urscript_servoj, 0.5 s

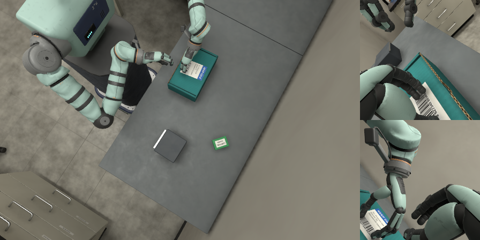R joints 52 26 -70 133 13 -106 104, 404 44 974, 58 23 -78, 72 30 63, 17, tips 13 25 105, 17 54 105, 4 54 105. L joints 55 51 -50 102 109 -73 -16, 462 108 889, 1 0 -100, -7 100 0, 37, tips 13 -15 104, 18 -64 105, 3 -64 105. Torso joints 248. Base. Camera 655 -284 1888, -8 14 -99, 87 49 0
servoj([0.9032, 0.4616, -1.2176, 2.3181, 0.2340, -1.8574, 1.8073]) # right
rq_move(203) # right
set_thumb([0.013, 0.025, 0.105]) # right
set_index([0.017, 0.054, 0.105]) # right
set_middle([0.004, 0.054, 0.105]) # right
servoj([0.9552, 0.8986, -0.8702, 1.7806, 1.9089, -1.2790, -0.2749]) # left
rq_move(138) # left
set_thumb([0.013, -0.015, 0.104]) # left
set_index([0.018, -0.064, 0.105]) # left
set_middle([0.003, -0.064, 0.105]) # left
set_torso([0.248])
set_base([0.000, 0.000, 0.0000])

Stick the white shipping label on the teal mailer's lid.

servoj([0.9614, 0.5606, -0.9911, 2.4176, 0.6934, -1.8980, 1.6971]) # right
rq_move(202) # right
set_thumb([0.013, 0.024, 0.104]) # right
set_middle([0.004, 0.053, 0.105]) # right
servoj([0.9562, 0.8990, -0.8703, 1.7759, 1.9131, -1.2813, -0.2791]) # left
